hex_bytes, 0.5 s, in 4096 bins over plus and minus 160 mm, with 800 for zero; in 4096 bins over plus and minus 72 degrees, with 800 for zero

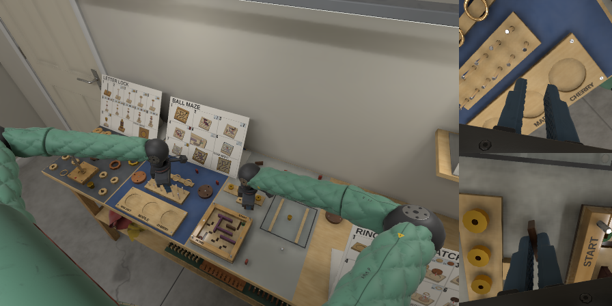R 49 952 588, 0 100 0, -16 0 -99, 7. L -277 847 618, 0 100 0, 12 0 -99, 21. Base. Camera 989, -3 73 69, 100 4 0

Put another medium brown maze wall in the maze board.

5C89F24747E680D605FFF8028037FE800800800CFB800800800
